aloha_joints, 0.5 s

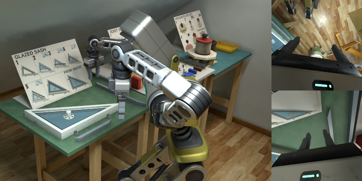R joints 115 92 -107 100 -89 98 56, 348 -498 96, 0 0 -100, -74 -67 0, 42. L joints 10 128 36 122 -32 101 -133, 229 253 319, 0 0 -100, 0 100 0, 110. Torso joints 270. Base. Camera 290 1282 906, -10 -89 -45, -100 8 6
[0.180, 2.228, 0.626, 2.122, -0.567, 1.769, -2.317, 1.00, 2.014, 1.599, -1.870, 1.742, -1.555, 1.712, 0.980, 0.38, 0.270, 0.000, 0.000, 0.000]

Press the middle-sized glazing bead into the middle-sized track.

[0.179, 2.235, 0.631, 2.109, -0.561, 1.778, -2.321, 1.00, 2.038, 1.675, -1.826, 1.365, -1.658, 1.762, 0.478, 0.38, 0.266, 0.000, 0.000, 0.000]
